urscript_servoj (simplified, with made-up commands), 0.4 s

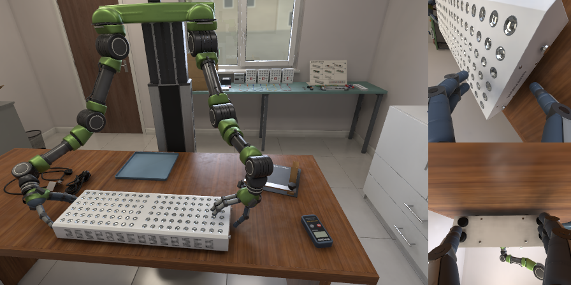R joints 35 26 49 68 -70 142, 590 -349 45, 7 79 -61, -100 5 -6, 126, tips 0 -75 145, 12 74 146, -12 74 146. L joints 20 35 50 8 -85 -97, 656 310 67, 18 -72 -67, -16 65 -74, 105, tips 0 61 146, 12 -60 147, -12 -60 147. Torso joints 637. Base. Camera 1300 292 704, -89 -3 -45, -1 100 -3
right: servoj([0.6195, 0.4498, 0.8481, 1.1903, -1.2193, 2.4844])
right: rq_move(0)
right: set_thumb([0.000, -0.075, 0.145])
right: set_index([0.012, 0.074, 0.146])
right: set_middle([-0.012, 0.074, 0.146])
left: servoj([0.3574, 0.6051, 0.8680, 0.1364, -1.4869, -1.6948])
left: rq_move(44)
left: set_thumb([0.000, 0.061, 0.146])
left: set_index([0.012, -0.060, 0.147])
left: set_middle([-0.012, -0.060, 0.147])
set_torso([0.637])
set_base([0.000, 0.000, 0.0000])

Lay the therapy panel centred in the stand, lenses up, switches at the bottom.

right: servoj([0.5913, 0.4310, 0.8591, 1.1990, -1.1921, 2.4835])
left: servoj([0.3328, 0.6054, 0.8488, 0.1368, -1.4644, -1.6725])
left: rq_move(43)
left: set_thumb([0.000, 0.062, 0.146])
